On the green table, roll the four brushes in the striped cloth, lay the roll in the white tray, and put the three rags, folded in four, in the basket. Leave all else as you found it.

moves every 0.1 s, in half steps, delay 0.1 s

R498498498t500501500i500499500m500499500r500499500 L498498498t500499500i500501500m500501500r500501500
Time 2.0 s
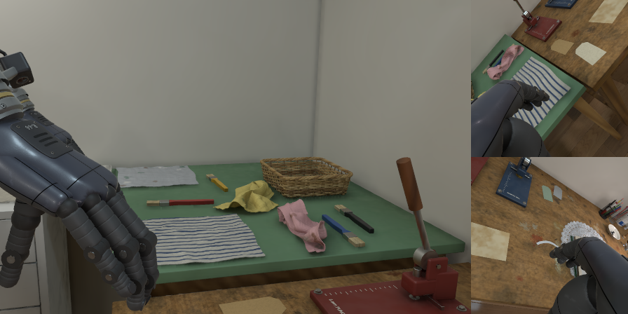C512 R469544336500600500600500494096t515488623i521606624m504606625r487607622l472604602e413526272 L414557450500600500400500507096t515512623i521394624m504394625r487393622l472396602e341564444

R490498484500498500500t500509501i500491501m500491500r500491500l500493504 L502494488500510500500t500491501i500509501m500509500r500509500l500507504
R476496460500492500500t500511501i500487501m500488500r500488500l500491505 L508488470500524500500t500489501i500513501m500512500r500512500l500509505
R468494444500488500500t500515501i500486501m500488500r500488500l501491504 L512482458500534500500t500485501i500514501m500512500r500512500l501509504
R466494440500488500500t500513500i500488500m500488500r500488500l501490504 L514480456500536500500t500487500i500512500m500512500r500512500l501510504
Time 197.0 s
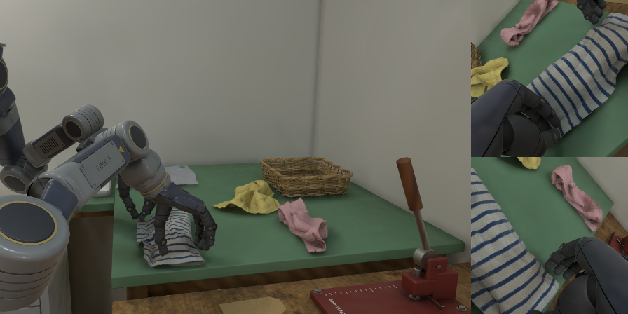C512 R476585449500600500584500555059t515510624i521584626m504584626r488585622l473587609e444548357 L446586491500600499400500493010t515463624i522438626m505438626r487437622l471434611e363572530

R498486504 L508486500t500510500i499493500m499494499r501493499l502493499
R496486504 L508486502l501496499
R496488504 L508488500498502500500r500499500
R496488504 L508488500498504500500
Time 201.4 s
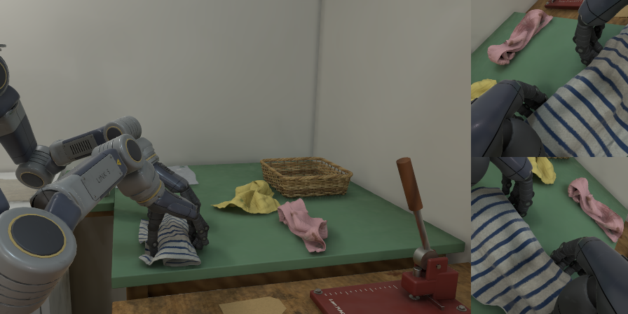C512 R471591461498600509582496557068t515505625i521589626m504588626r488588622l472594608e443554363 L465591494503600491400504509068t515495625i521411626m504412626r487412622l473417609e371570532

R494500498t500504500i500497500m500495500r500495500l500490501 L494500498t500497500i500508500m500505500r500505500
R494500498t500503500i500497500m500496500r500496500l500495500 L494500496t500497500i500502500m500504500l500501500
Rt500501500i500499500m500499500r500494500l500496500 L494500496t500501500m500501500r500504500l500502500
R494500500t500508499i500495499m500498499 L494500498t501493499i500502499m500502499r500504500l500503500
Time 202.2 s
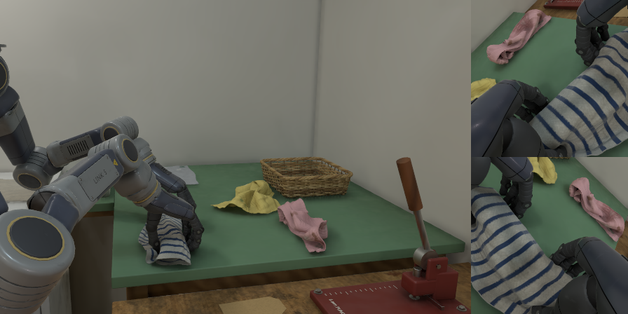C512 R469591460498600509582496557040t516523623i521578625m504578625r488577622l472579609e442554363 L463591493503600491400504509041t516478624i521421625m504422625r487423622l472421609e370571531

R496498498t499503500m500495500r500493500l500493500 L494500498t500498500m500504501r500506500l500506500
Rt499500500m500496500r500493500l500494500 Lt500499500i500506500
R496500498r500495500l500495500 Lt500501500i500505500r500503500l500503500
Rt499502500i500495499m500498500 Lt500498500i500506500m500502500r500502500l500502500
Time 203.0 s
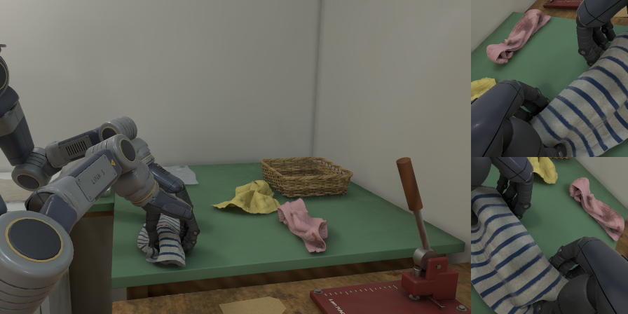C512 R469591460498600509582496557029t517527623i520574625m504568624r488567622l472570609e442555362 L462591493503600491400504508036t516477624i521423625m504428625r487430622l472428609e369571531

Rm500498500l500498500 Lt500486497m500505499l500502500
Ri500487498m500498500r500498500l500498500 Lt500486497i500512498
Rt499513496m500497499l500498500 L498500498
Ri500486497r500498500
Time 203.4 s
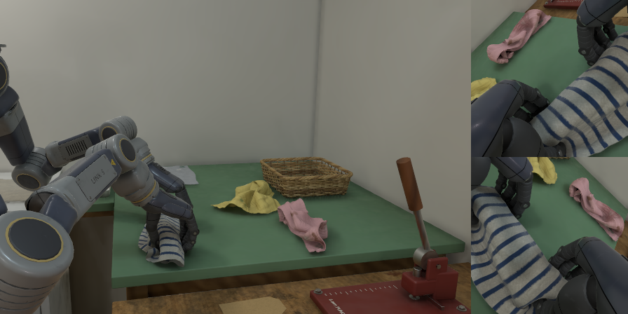C512 R469591460499600509582496557027t517528624i521574626m504566624r488565622l472567609e442555362 L462591493503600491400504508035t516476624i521424625m504428625r487432622l472430609e369571531

Rt499514496
hold
Lr500501500
Ri500487498 Li500512498
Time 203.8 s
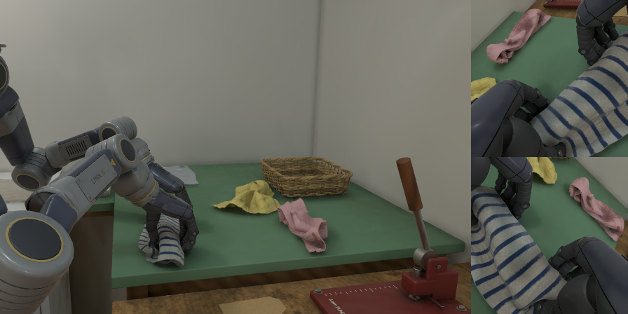C512 R469591460498600509582496557026t517528624i521573625m504566624r488563622l472566609e442555362 L462591493503600491400504508035t516476624i521424625m504429625r487432622l472430609e369571531

hold
R498496500 L498496500
R498492500l500499500 L498490498
R498488500 L498486498
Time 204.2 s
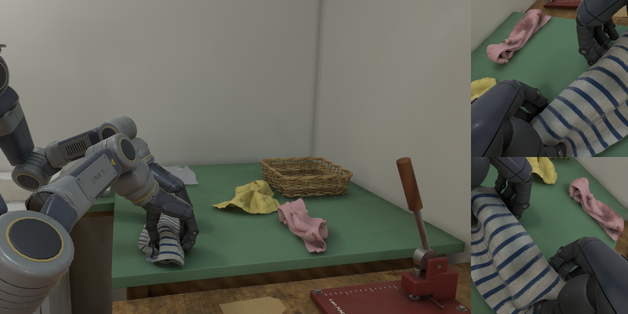C512 R469591460498600509582496557026t516528624i521573626m504566624r488563622l472566609e442555362 L462591493503600491400504508035t516476624i521424625m504429625r487432622l472430609e369571531

R500486500 L498486498e510488514
R500484500 L498486500e510488514
R498484500 L498486500e510492508
R498482500i500487497 L498480498e510492506
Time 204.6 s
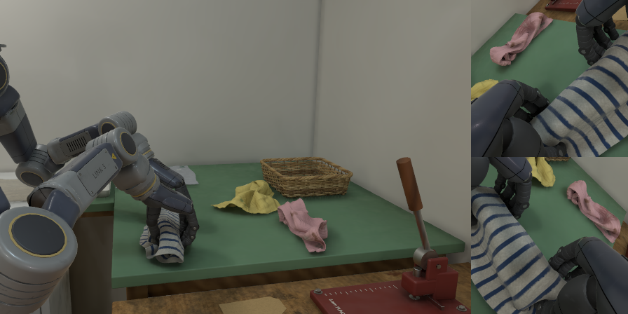C512 R469588460498600509582496557026t516528624i521573626m504566624r488563622l472565609e443554363 L462588493503600491400504508035t517476624i521424625m504429625r487432622l472430609e371569533

R500476500 L496474498
R500470500 L494470500
R498470502 L494470500
R500470502 L496470500
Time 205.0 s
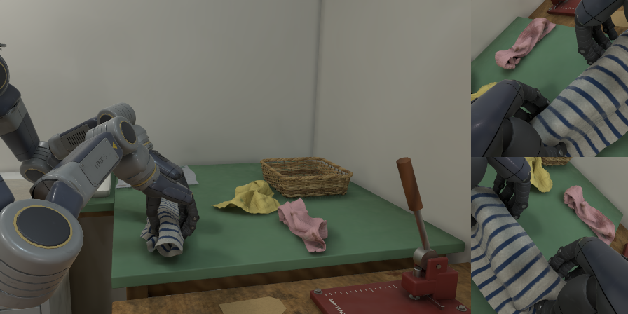C512 R469582460498600509582496557026t516528624i521573626m504566624r488563622l472565609e445552363 L462583493503600491400504508035t517476624i521424625m504429625r487432622l472430609e373568535

R500470500e516480502 L496470500
R500478500 L496476498
R498490500 L496488498
hold
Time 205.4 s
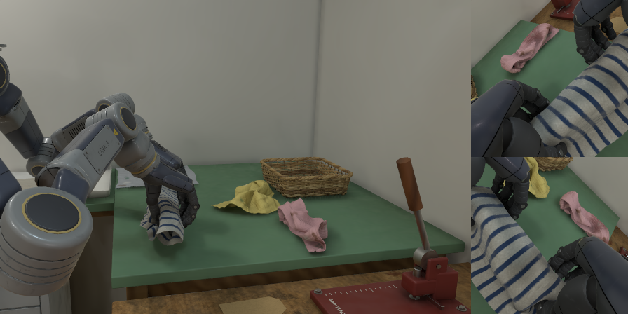C512 R469578461498600509582496557026t515528624i521572626m504566624r488563622l472565609e448548364 L461578493503600491400504508035t517476624i520424625m504429625r487432622l472430609e376566537

hold
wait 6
L498498498500502500500 B500500502
B500500505
B500500507
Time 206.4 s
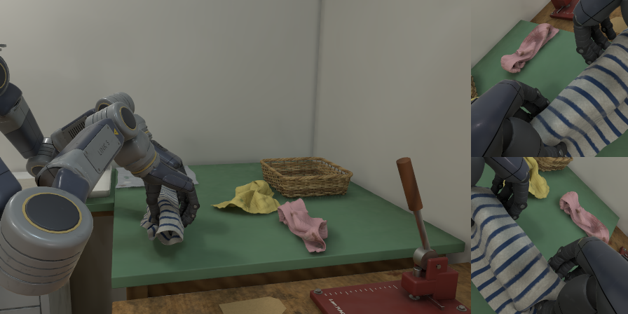C512 R469577461498600509582496557026t515528624i521572626m504566624r488563622l472565609e448548365 L461578493503600491400504508035t517476624i520424625m504429625r487432622l472430609e376565537

B500500509
B500500511
B500500513
B500500515
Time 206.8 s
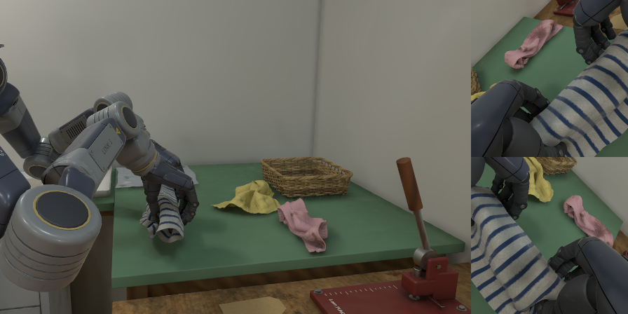C512 R468577464498600509580496559026t515528624i521572626m504566624r488563622l472565609e450548367 L460578496503600492400503505035t517476624i520424625m504429625r487432622l472430609e373565537

B500500516
B500500516
B500500516
B500500517
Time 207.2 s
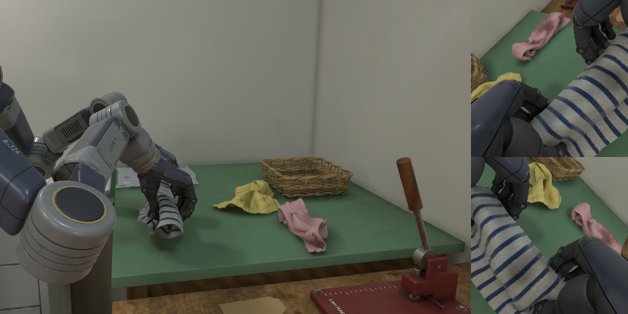C512 R467577469498600509578496563026t515528624i521572626m504566624r488563622l472565609e453548372 L456578501503600492400503501035t517476624i520424625m504429625r487432622l472430609e368565538

B500500517
B500500516
B500500514
B500500513
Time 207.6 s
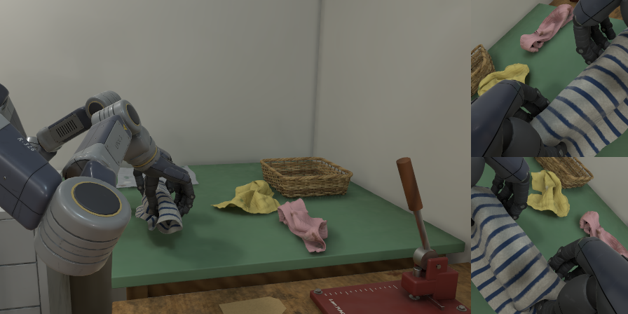C512 R464577475497600509574496567026t515528624i521572626m504566624r488563622l472565609e456548378 L453578507504600492400503495035t517476624i520424625m504429625r487432622l472430609e362565539

B500500511
B500500509
B500500507
B500500505
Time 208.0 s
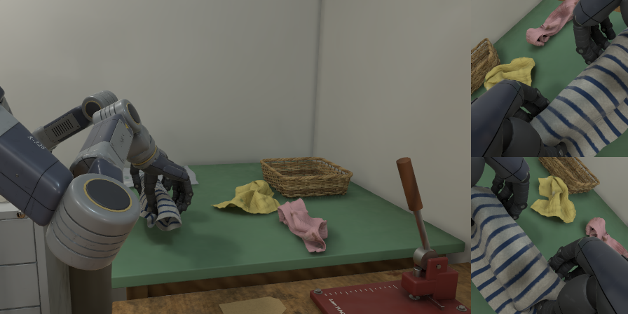C512 R463577479497600509572496569026t515528624i521572626m504566624r488563622l472565609e458548381 L450578510504600492400503492035t517476624i520424625m504429625r487432622l472430609e359565539

hold
B500500501
B500500503
B500500505
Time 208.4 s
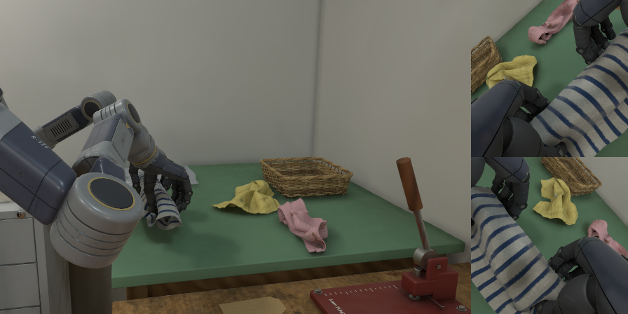C512 R463577480497600509571496570026t515528624i521572626m504566624r488563622l472565609e458548381 L450578510504600492400503491035t517476624i520424625m504429625r487432622l472430609e358565539

B500500508
B500500510
B500500512
B500500514
